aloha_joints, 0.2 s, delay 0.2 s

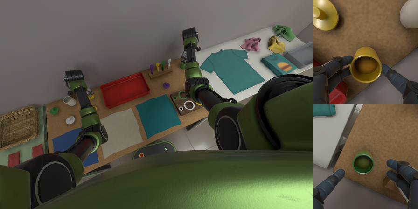R joints 14 42 61 -21 -69 -147, 733 -420 114, -1 0 -100, -70 71 1, 77, tips 0 -48 145, 12 46 147, -12 46 147. L joints 11 23 84 -25 -74 -142, 638 371 58, 0 0 -100, 65 76 0, 47, tips 0 34 146, 12 -31 147, -12 -30 146. Torso joints 612. Base. Camera 94 -15 795, 40 -10 -91, -25 -97 0
[0.188, 0.394, 1.464, -0.430, -1.300, -2.472, 0.38, 0.000, 0.034, 0.146, 0.012, -0.031, 0.147, -0.012, -0.030, 0.146, 0.242, 0.730, 1.068, -0.370, -1.209, -2.563, 0.61, 0.000, -0.048, 0.145, 0.012, 0.046, 0.147, -0.012, 0.046, 0.147, 0.612, 0.000, 0.000, 0.000]

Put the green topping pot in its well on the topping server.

[0.188, 0.393, 1.465, -0.430, -1.301, -2.472, 0.26, 0.000, 0.019, 0.142, 0.012, -0.018, 0.144, -0.012, -0.017, 0.143, 0.239, 0.746, 0.892, -0.402, -1.053, -2.490, 0.61, 0.000, -0.047, 0.145, 0.012, 0.046, 0.147, -0.012, 0.046, 0.147, 0.612, 0.000, 0.000, 0.000]
